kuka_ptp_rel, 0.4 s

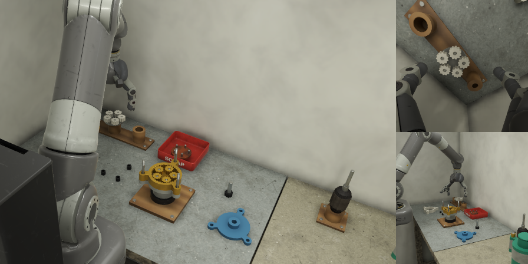R joints -15 29 13 94 -24 69 -130, 574 244 108, -2 2 -100, -76 64 3, 122, tips 0 -76 176, 30 124 157, 0 70 178, -30 125 157. Torso joints 654. Camera -376 -415 853, 77 28 -58, 41 -90 11

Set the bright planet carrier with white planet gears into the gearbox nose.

PTP_REL {A1 0.45, A2 0.96, A3 -0.87, A4 -1.65, A5 1.32, A6 0.60, A7 3.38}
GRIP(93.5)
SET_thumb({thumb_x 0.0, thumb_y 10.3, thumb_z 0.1})
SET_middle({middle_x 0.0, middle_y -15.6, middle_z -0.2})
